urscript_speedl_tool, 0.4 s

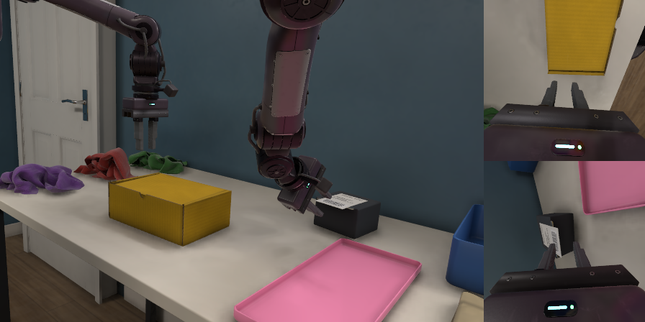R 196 244 809, 61 58 54, -43 82 -39, 35. L -241 159 959, 1 100 0, -62 0 -79, 28. Base. Camera 330, 1 19 98, 100 -6 0

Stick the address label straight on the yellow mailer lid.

speedl(in_tool([0.000, -0.001, 0.007, 0.00, 0.00, 0.00]), a=5) # right
rq_move(174) # right
speedl(in_tool([-0.001, -0.001, 0.001, 0.00, 0.00, 0.00]), a=5) # left
rq_move(190) # left
set_base([0.000, 0.000, 0.000])
